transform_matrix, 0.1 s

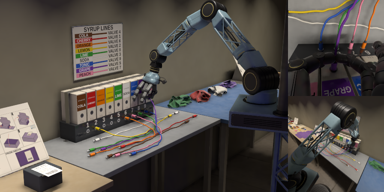R 765 -303 144, 20 16 -97, 26 94 21, 0, tips 0 -13 158, 30 97 175, 0 7 160, -30 97 175. Base. Camera -78 2043 781, 34 -91 -24, -94 -35 0
matrix: -0.944 0.259 0.203 0.765 0.293 0.942 0.161 -0.303 -0.149 0.212 -0.966 0.144; gripper: 0.000; thumb: 0.000 -0.013 0.158; index: 0.030 0.097 0.175; middle: 0.000 0.007 0.160; ring: -0.030 0.097 0.175
base: 0.000 0.000 0.000

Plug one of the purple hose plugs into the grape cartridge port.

matrix: -0.944 0.258 0.204 0.775 0.292 0.943 0.160 -0.307 -0.151 0.211 -0.966 0.145; thumb: 0.000 -0.006 0.154; index: 0.030 0.105 0.171; middle: 0.000 -0.004 0.154; ring: -0.030 0.105 0.171
